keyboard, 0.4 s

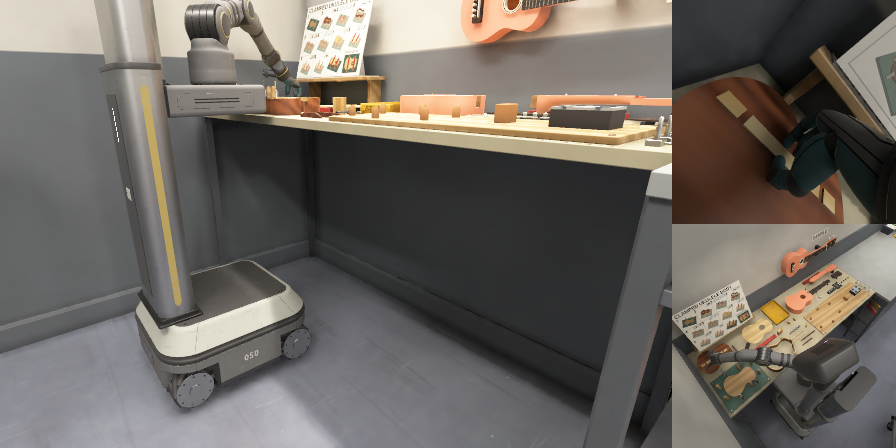R -183 56 1837, 4 100 3, 78 -5 62, 5, tips 15 27 90, 15 54 91, 6 36 59. Base. Camera 877, 0 32 95, 100 1 0

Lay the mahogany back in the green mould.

> r10 x5 thumb 1 4 -1 index 1 -3 0 middle 1 0 -2
